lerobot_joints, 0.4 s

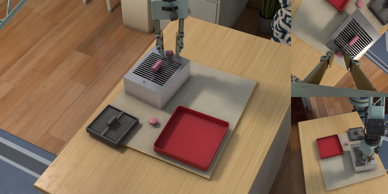R joints 18 59 66 0 56 131, 974 -305 918, 0 0 -100, -52 86 0, 42. Torso joints 159. Camera -131 -905 2001, 58 37 -73, 50 -86 -5
{"j1.pos": 17.9, "j2.pos": 58.8, "j3.pos": 65.6, "j4.pos": 0.0, "j5.pos": 55.6, "j6.pos": 131.0, "grip.pos": 24, "t1.pos": 159.3}

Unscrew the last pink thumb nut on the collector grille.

{"j1.pos": 17.9, "j2.pos": 58.7, "j3.pos": 65.7, "j4.pos": 0.0, "j5.pos": 55.5, "j6.pos": 131.1, "grip.pos": 9, "t1.pos": 159.4}
